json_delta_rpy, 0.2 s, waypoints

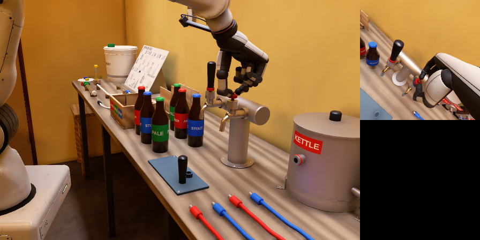R 665 175 245, -1 1 -100, 83 56 0, 7, tips 25 46 155, 26 84 156, 9 64 90, -15 61 79, -31 60 72. Base. Camera 449 -704 467, 7 95 -31, 100 -6 1

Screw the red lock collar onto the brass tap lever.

{"arm": {"position": {"x": -3.2, "y": -1.4, "z": -2.9}, "rotation": {"roll": -0.5, "pitch": -0.6, "yaw": -35.3}, "grip": 0.00, "thumb": {"thumb_x": 1.3, "thumb_y": 5.5, "thumb_z": -2.2}, "index": {"index_x": 0.1, "index_y": -4.6, "index_z": -1.5}, "middle": {"middle_x": 0.0, "middle_y": 0.0, "middle_z": -0.1}, "ring": {"ring_x": 0.0, "ring_y": 0.1, "ring_z": -0.1}, "little": {"little_x": 0.9, "little_y": -0.5, "little_z": 0.5}}, "base": {"forward": -0.6, "left": 0.0, "turn_left": 0.0}}
